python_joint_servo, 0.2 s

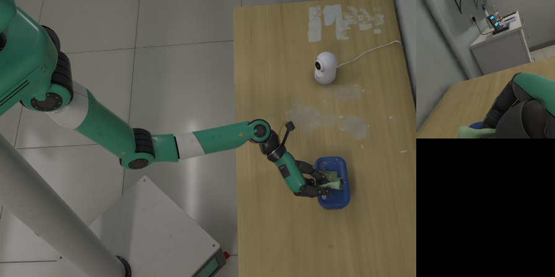R joints 32 10 73 -62 -60 148, 522 -489 817, 54 -62 -57, -75 -66 0, 0, tips 23 50 151, 26 72 154, 9 56 78. Camera -73 -866 2396, 26 42 -87, 71 -70 -13
arm.servo_j([0.564, 0.181, 1.281, -1.081, -1.044, 2.586])
arm.gripper.move(0.000)
arm.move_thumb(0.023, 0.050, 0.151)
arm.move_index(0.026, 0.072, 0.154)
arm.move_middle(0.009, 0.056, 0.078)

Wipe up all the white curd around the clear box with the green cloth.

arm.servo_j([0.575, 0.180, 1.285, -1.080, -1.036, 2.579])
arm.move_thumb(0.025, 0.072, 0.142)
arm.move_index(0.029, 0.049, 0.144)
arm.move_middle(0.009, 0.056, 0.079)
